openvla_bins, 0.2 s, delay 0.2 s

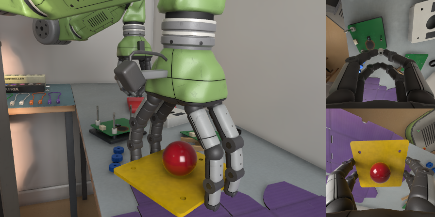R 20 76 323, -5 96 26, -70 -22 68, 110, tips 19 -64 148, 18 62 147, -18 62 147, -18 -64 147. L -77 -47 712, 1 98 17, 86 -10 50, 8, tips 18 12 146, 18 -12 146, -18 -6 146, -18 4 146. Base. Camera 270, 4 -96 -26

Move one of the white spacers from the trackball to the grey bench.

128 128 128 128 128 128 194 128 128 128 128 128 128 128 128 128 128 128 128 147 138 98 128 128 128 0 128 128 128 128 128 128 128 128 128 128 128 128 128 128 128
